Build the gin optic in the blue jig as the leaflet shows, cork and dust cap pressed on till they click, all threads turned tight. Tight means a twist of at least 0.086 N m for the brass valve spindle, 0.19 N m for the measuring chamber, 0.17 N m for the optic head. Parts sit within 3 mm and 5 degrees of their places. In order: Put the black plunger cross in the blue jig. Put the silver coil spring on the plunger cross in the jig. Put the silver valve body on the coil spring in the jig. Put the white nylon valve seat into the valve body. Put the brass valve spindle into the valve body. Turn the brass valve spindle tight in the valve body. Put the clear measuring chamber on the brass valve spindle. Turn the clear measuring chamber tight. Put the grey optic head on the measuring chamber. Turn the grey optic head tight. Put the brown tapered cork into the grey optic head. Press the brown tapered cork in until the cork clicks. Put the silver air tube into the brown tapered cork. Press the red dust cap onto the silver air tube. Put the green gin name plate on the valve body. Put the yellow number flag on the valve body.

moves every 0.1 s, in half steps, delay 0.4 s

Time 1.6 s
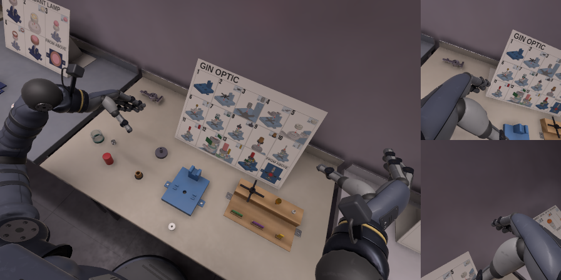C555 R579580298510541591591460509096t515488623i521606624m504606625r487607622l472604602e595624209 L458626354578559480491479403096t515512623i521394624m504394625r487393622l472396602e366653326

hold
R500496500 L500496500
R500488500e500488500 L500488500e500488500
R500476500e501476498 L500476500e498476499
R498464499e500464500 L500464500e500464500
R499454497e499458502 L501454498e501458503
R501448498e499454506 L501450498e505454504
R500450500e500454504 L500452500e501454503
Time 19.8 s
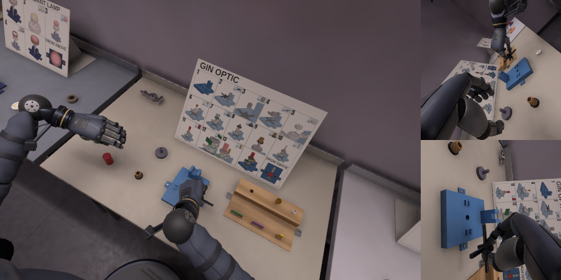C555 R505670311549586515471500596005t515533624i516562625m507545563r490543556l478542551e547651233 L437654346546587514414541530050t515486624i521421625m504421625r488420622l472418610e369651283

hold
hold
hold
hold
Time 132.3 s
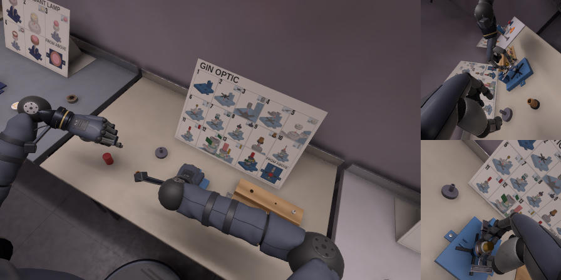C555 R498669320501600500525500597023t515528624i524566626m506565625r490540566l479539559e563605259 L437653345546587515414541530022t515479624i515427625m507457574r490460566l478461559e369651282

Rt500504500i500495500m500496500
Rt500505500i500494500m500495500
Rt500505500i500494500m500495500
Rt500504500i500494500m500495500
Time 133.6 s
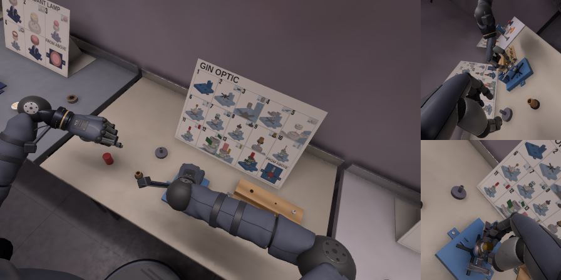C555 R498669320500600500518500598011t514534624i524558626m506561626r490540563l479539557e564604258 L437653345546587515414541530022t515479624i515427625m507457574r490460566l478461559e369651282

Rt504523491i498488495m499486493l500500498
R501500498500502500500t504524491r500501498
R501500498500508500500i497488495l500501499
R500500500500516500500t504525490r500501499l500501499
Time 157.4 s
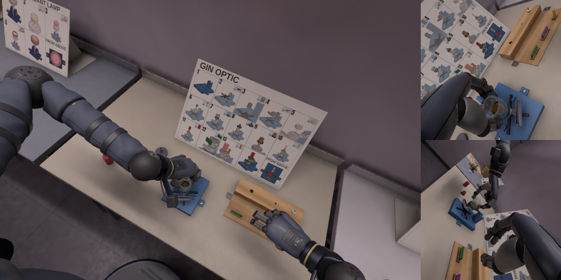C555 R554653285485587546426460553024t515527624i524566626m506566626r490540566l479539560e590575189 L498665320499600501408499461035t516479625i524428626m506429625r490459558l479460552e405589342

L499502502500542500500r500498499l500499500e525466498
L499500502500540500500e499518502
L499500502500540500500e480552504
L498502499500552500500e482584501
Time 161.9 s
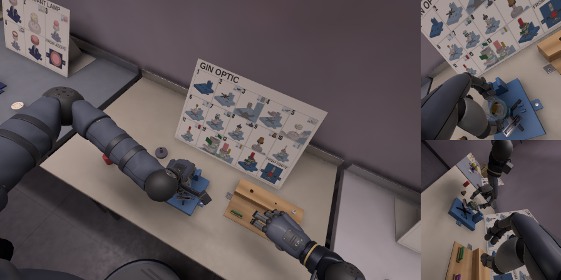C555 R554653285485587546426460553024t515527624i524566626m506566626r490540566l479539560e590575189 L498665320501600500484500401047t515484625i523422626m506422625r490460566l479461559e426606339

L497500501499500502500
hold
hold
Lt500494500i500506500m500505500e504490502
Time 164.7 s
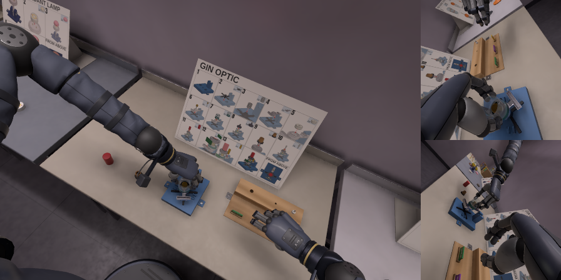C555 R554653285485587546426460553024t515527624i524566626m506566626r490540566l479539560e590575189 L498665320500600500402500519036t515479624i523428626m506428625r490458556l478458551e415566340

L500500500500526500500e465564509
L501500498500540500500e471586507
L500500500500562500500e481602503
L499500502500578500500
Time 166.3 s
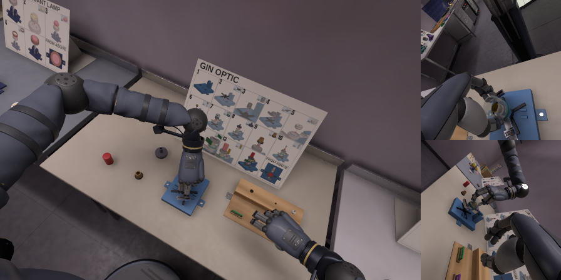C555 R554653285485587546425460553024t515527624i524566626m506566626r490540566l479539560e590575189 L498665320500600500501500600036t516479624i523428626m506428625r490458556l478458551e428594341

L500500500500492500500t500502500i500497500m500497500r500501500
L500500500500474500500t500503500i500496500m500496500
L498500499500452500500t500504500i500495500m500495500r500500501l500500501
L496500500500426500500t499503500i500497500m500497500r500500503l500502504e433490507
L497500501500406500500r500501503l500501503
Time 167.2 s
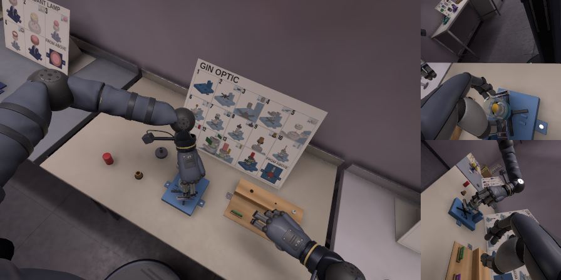C555 R554653285485587546426459553024t515527624i524566626m506566626r490540566l479539560e590575189 L498665320499600500450500587047t515484625i524422626m506422625r490459559l478459554e415593342

L501500498500454500500r500500502e503452499
L500500500500458500500
L498500499500460500500l500501501e517448497
L497500497500458500500
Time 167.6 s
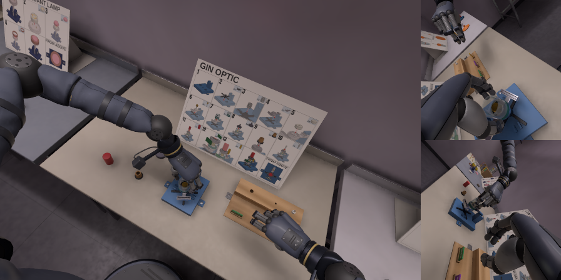C555 R554653285485587546426460553024t515527624i524566626m506566626r490540566l479539560e590575189 L498665320499600500411499546047t515484625i524422626m506422625r490459564l478460558e407583342

L500500496500452500500
L500500500500446500500l501500501
L500500504500444500500
L501500503500434500500e496554500
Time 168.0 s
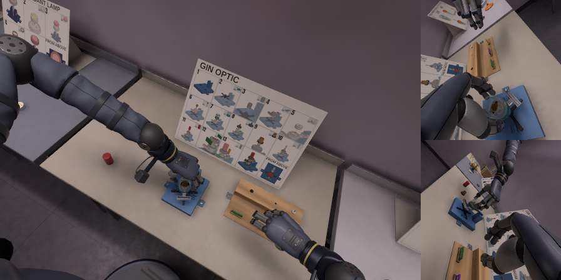C555 R554653285485587546426460553024t515527624i524566626m506566626r490540566l479539560e590575189 L498665320499600500402499518047t515484625i524422626m506422625r490460566l478461559e409575342

L502500501501414498500
L503498499503398499500e548558500
L503498499502394501500
L503500499500392500500e593544493
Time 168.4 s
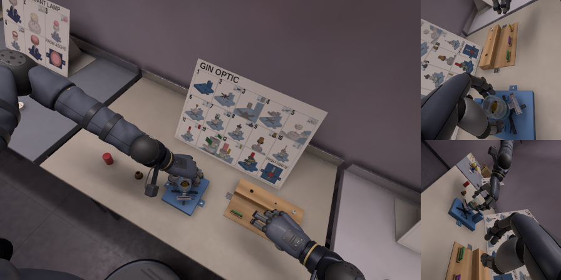C555 R554653285485587546425460553024t515527624i524566626m506566626r490540566l479539560e590575189 L497665320499600499403499475047t515484625i524422626m506422625r490460566l479461560e405587342

L501502498500392500500
L501500498501400503500
L499502497501416503500e579526481
L499502497501440503500e560498488
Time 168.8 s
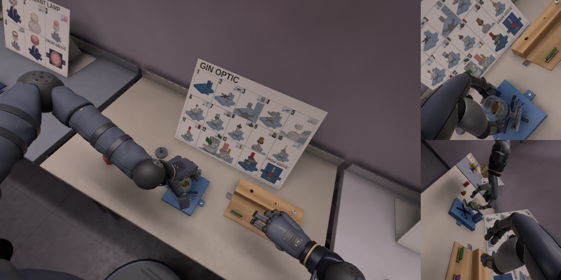C555 R554653285485587546426460553024t515527624i524566626m506566626r490540566l479539560e590575189 L498665320501600499448500415047t515484625i524422626m506422625r490460566l479461560e418598341

L501500498501470503500
hold
hold
hold
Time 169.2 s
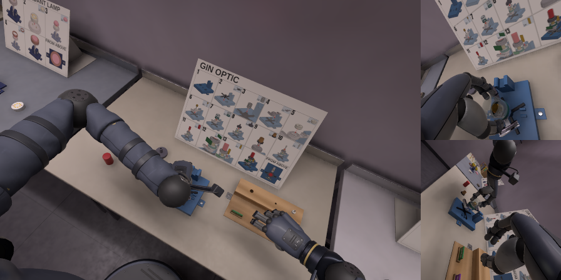C555 R554653285485587546426460553024t515527624i524566626m506566626r490540566l479539560e590575189 L498665320501600500506500400047t515484625i524422626m506422625r490460566l479461560e433604338

Lt500495500i500506500m500505500e504488502
L500500500
Lt500495500i500506500m500505500e505482502
Lt500495500i500506500m500505500
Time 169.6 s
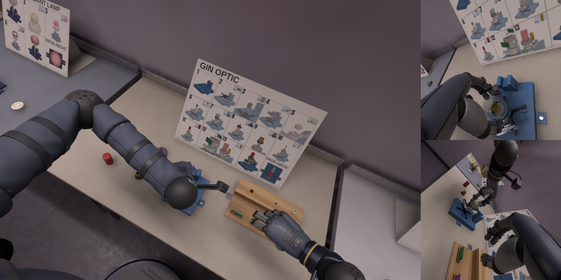C555 R554653285485587546425460553024t515527624i524566626m506566626r490540566l479539560e590575189 L498665320500600500510500401047t515484625i524422626m506422625r490460566l479461560e435603338

L498500499500502500500t500499500i500502500m500501500e504486502
L498500499500504500500t500492499i499504499m500503499r500500499l500500499
L501500498500508500500t501485497i499507498m500506498r500500497l500500497
L500500500500518500500t501482495i499510497m500509497
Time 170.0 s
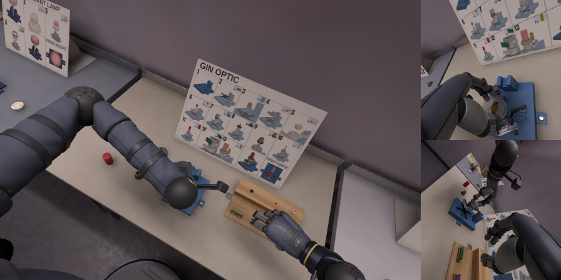C555 R554653285485587546426460553024t515527624i524566626m506566626r490540566l479539560e590575189 L498665320500600500510500401038t515480625i524428626m506427626r490460566l479461560e436600338

L500500500500540500500r500500497l501500497
L498500499498564499500t500482496i499511498m500510497r500500497l501499497
L498500499498586499500
L498500499500600500500r500500497l500500498
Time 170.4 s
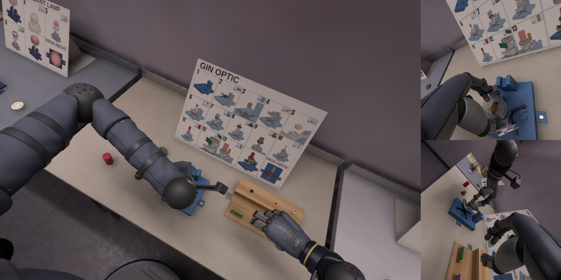C555 R554653285485587546426459553024t515527624i524566626m506566626r490540566l479539560e590575189 L498665320500600500503500400035t516478624i524428625m506428625r490460563l479461557e435598339

L498500499500604500500r499500497l500500498
L498500499498606499500e412456505
L498500499498606499500
L496502498498600499500r500499498l500499498e464436497
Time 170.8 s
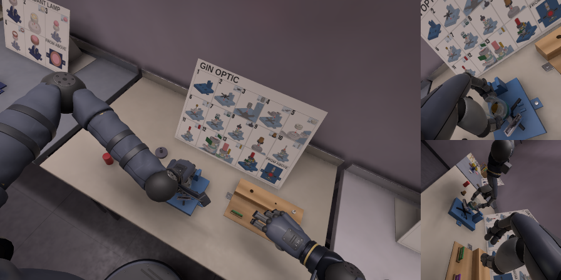C555 R554653285485587546426459553024t515527624i524566626m506566626r490540566l479539560e590575189 L498665320500600500447500415035t516479624i524429625m507428625r491460560l479460554e421593342

L497500501498572499500
L499500502498540499500
L500500500498522499500
L500500500500518500500r500498499l500499499
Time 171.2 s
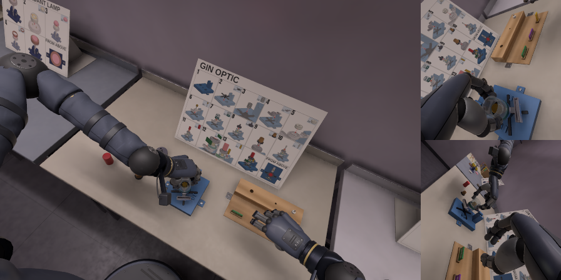C555 R554653285485587546426460553024t515527624i524566626m506566626r490540566l479539560e590575189 L498665319499600500403499476035t515479624i524429625m507428625r490460558l479460553e407582342

L500500500500520500500
L500500500500520500500
L500500500500520500500
L499500497500520500500
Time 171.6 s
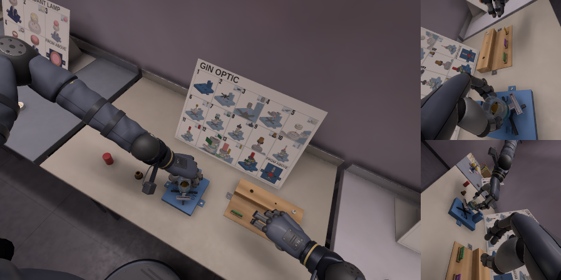C555 R554653285485587546426460553024t515527624i524566626m506566626r490540566l479539560e590575189 L498665320500600500400500499035t515479624i524429625m507428625r490459556l478459551e409575342

L497502497499520502500e548446486
L497502497497520501500e554444483
L504502502500520500500t502481496e520488496
L504502502503524499500
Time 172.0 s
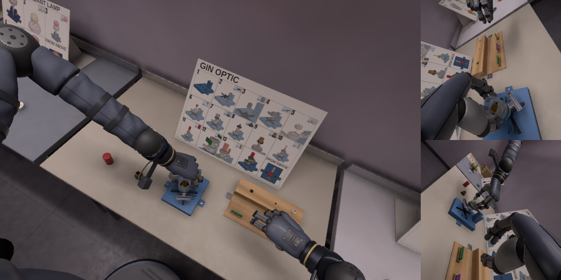C555 R554653285485587546425460553024t515527624i524566626m506566626r490540566l479539560e590575189 L498665320500600500401500514035t515479624i524429625m507428625r490457556l478458550e414567341

L497500501500528500500
L495500502498528499500e445582515
L497500501500528500500e468568508
L500500500500528500500
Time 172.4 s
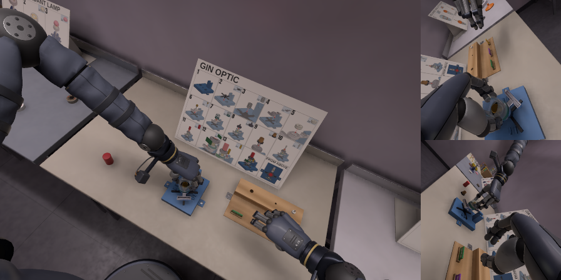C555 R554653285485587546426459553024t515527624i524566626m506566626r490540566l479539560e590575189 L498665319500600501404500529035t515479625i524430625m507429625r490457556l478458550e417565340

L500502500500528500500e486552502
L500502500500530500500e494550499
L499500502500552500500e509562500
L499502502500582500500
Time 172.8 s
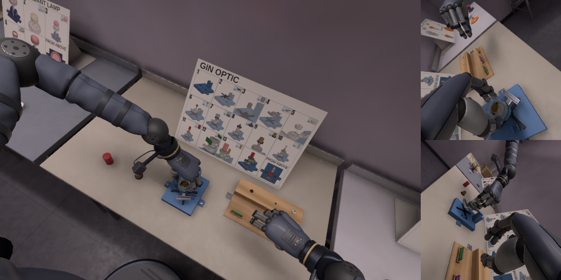C555 R554653285485587546426460553024t515527624i524566626m506566626r490540566l479539560e590575189 L498665320500600500412500548035t515479625i524430626m507429625r490457556l478458550e409580342

L502502501500594500500
L503502499500588500500
L500502500500572500500m500507498
L498502499500558500500t496480495e557500495
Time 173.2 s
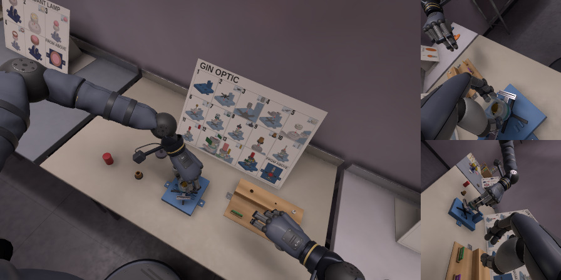C555 R554653285486587546425460553024t515527624i524566626m506566626r490540566l479539560e590575189 L498665320500600500438500578035t516479625i524429626m507429625r490457556l478458550e411592342

L498502499502544501500
L500502500502530501500t492481495
L500502500500518500500
Lt490481495
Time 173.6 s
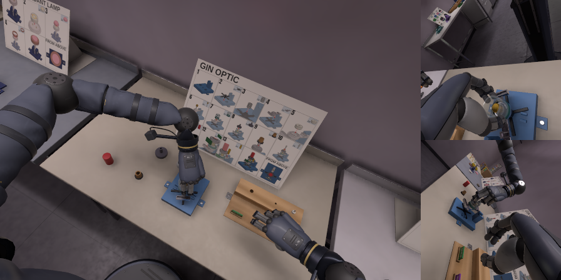C555 R554653285485587546426460553024t515527624i524566626m506566626r490540566l479539560e590575189 L498665320500600499487501599034t521479625i524429626m506430625r490457556l478458550e423595341

hold
Lt489481495
Lt491484496i500509498m500505499
Lt496493499i500504500m500502500
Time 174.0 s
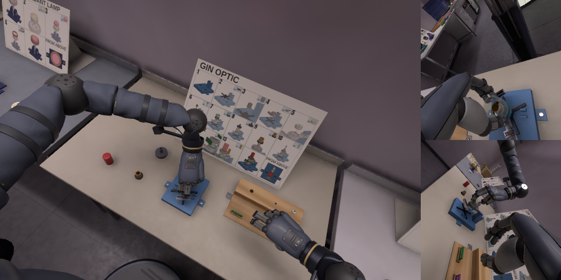C555 R554653285485587546426459553024t515527624i524566626m506566626r490540566l479539560e590575189 L498665320500600500501500600034t522478625i524429626m506430625r490457556l478458550e427595341

Lt501500500i500499500m500499500
Lt501502500i499498500m500498500
Lt500503500i500497500m500497500
Lt500504500i500496500m500496500
Lt497505500i500495500m501494500r500501504l500501503
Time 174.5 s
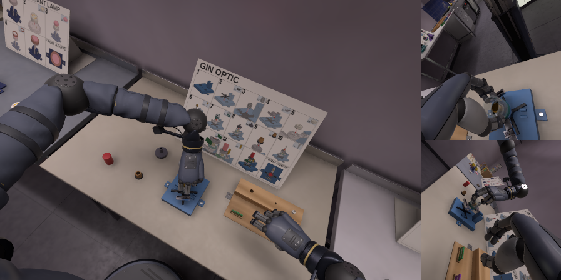C555 R554653285485587546425460553024t515527624i524566626m506566626r490540566l479539560e590575189 L498665320500600500501500600035t521479625i524428626m505430625r490457556l478458550e427595341

Lt496503500r500501503
Lt495501500r500502507l501502506
Lt496500500r500501504l500501503
Ll501502503
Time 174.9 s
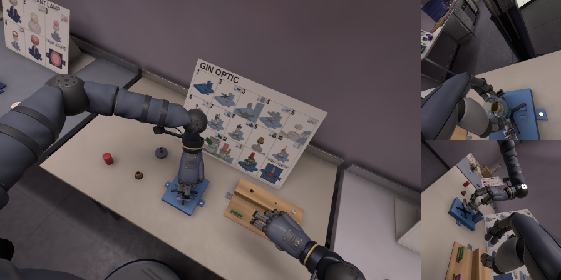C555 R554653285485587546426460553024t515527624i524566626m506566626r490540566l479539560e590575189 L498666320500600500502500600044t521483625i524424626m505425625r490458556l478458551e428595341

Lr500500502l501501503
hold
Lr500500502
Lr500500502l500500501
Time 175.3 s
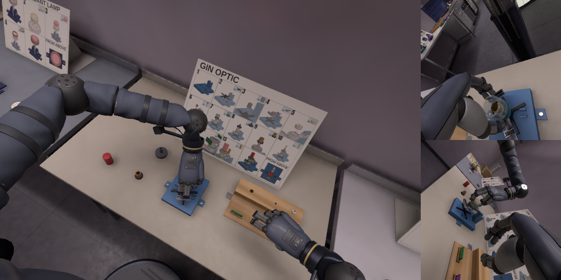C555 R554653285485587546426460553024t515527624i524566626m506566626r490540566l479539560e590575189 L498666320500600500502500600048t516485625i524422626m506422625r490459563l479461557e428595341

Lt499497499i500504499m500502500
Lt499494499i500506499m500505500
Lt500495500
Lt500496500i500504500m500505500
Lt500502500i500504500m500505500
Li500499500m500505500
Lt501494499i500501500m500501499
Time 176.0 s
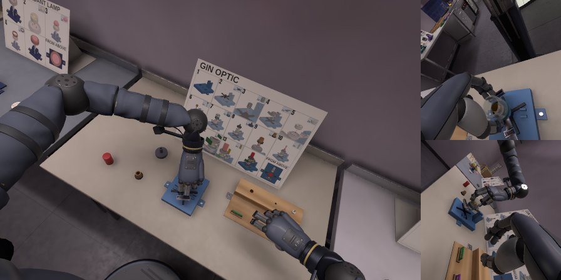C555 R554653285485587546426460553024t515527624i524566626m506566626r490540566l479539560e590575189 L498666320500600500502500600041t515481624i524426625m506425625r490459565l479461559e428595341

Lt501486498i499504499m500504498r500500498l500499498
Lr500500497l501500497
L500500500500510500500i499505499m500506498l501500497
L498498499500524500500t500489498i500506499m500507498r500500497l501499497
L501498498500530500500t500488498r500500497l501500498
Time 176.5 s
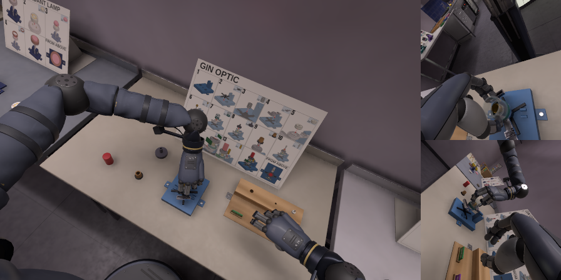C555 R554653285485587546426460553024t515527624i524566626m506566626r490540566l479539560e590575189 L498666320500600500502500600037t515480624i524428625m506428625r490459565l479461559e428595341

L500500500499532502500t499486497i500507499m500507498l500500498
L500500500500532500500t498484497i499508499m500507498r500500497l500500498
L498500499502530501500t497483496i499509498m500507498l500500498
L498500499502522501500t496483496r499499497l500499498
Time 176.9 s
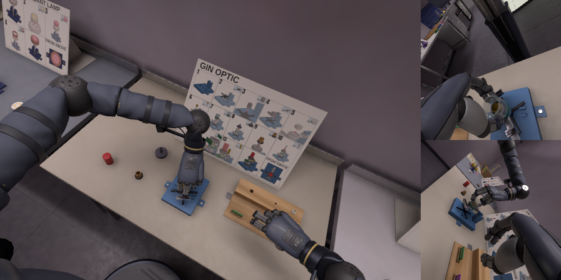C555 R554653285485587546426460553024t515527624i524566626m506566626r490540566l479539560e590575189 L498665320501600500515500599035t517479624i524428625m506429625r490459561l479460555e431596340

Lt494483496i500510498
Ll500499499
hold
Lt494486497i499508499m501505499r500499499l500499499
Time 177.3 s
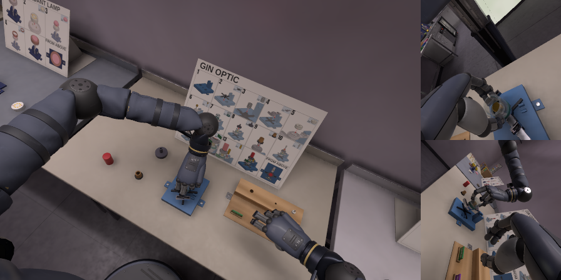C555 R554653285485587546426459553024t515527624i524566626m506566626r490540566l479539560e590575189 L498665320500600500535500594034t519478624i523427625m506431624r490459558l479460553e436596339

Lt497494499i500503499m500502499
Lt500501500i500499500m500499500r500500501l500500501
Lt500502500i500498500m500498500r500501501l500501501
Lt500503500i500497500m500497500
Lt500504500i500496500m500496500
Li500497500
Lt499502500m500496500r500500501l501500501
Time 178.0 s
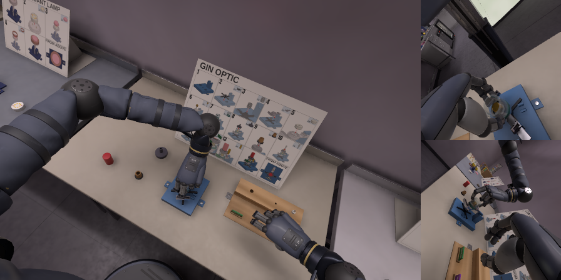C555 R554653285485587546426460553024t515527624i524566626m506566626r490540566l479539560e590575189 L498665320500600500535500594038t520480624i524426625m505429625r490459557l478459552e436596339

Lt497501500r500501504l501502503
Lm501497500l501501505
Lt497500500
Lt498500500r500500502l500500503
